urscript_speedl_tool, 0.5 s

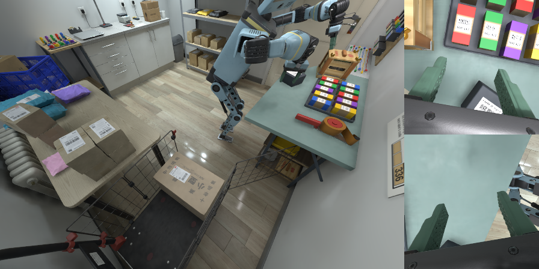R 522 475 819, 1 100 9, -98 0 22, 65. L 886 379 1088, 31 92 -25, -63 0 -78, 63. Base. Camera 1490, -1 77 64, 100 2 0

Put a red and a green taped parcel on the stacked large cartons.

speedl(in_tool([0.000, 0.000, 0.000, 0.00, 0.00, 0.00]), a=5) # right
rq_move(105) # right
speedl(in_tool([0.000, 0.000, 0.000, 0.00, 0.00, 0.00]), a=5) # left
rq_move(109) # left
set_base([0.010, 0.019, 0.016])
